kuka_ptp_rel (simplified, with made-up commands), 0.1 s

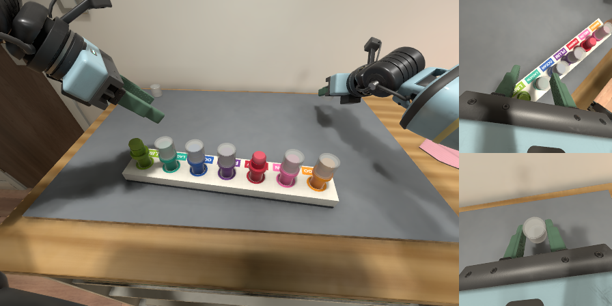R joints 119 31 -81 69 -120 48 33, 796 -191 81, 76 20 -62, 24 -97 -3, 35. L joints 118 62 -57 122 -84 79 13, 488 207 179, 40 -46 -79, -75 -66 0, 54. Torso joints 327. Base. Head 10 46. Camera 218 13 368, 68 12 -72, 17 -98 0

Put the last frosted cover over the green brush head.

R: PTP_REL {A1 0.31, A2 2.71, A3 0.11, A4 5.27, A5 1.90, A6 0.12, A7 -1.42}
R: GRIP(32.5)
L: PTP_REL {A1 0.21, A2 -0.83, A3 -0.52, A4 -3.23, A5 -2.10, A6 0.53, A7 0.51}
